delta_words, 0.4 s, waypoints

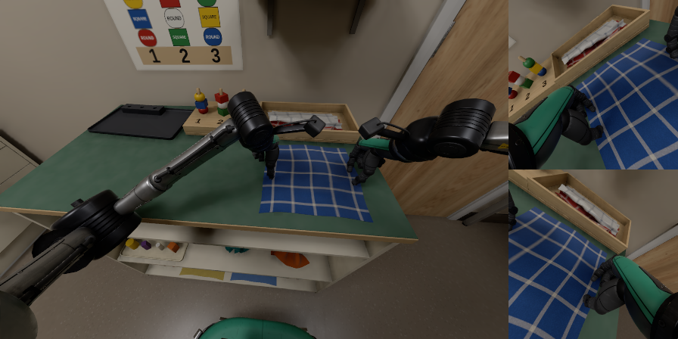R 251 339 295, -13 99 -6, 10 7 99, 18, tips 15 24 124, 15 70 125, 6 44 74, -10 40 66, -22 39 60. L 40 339 319, 10 99 -10, -17 -9 -98, 18, tips 15 -23 124, 15 -70 125, 6 -44 74, -10 -40 66, -21 -39 60. Base. Head 6 31. Camera 355, -2 73 68, 100 3 0

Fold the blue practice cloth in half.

R left 1 down 2 near 12 tipaway 0 open 1t500499501i500499500m500500500r500500499l500500500 L left 2 down 3 near 13 tipaway 0 close 1t500500500i500502501m500500500r500500499l499500499
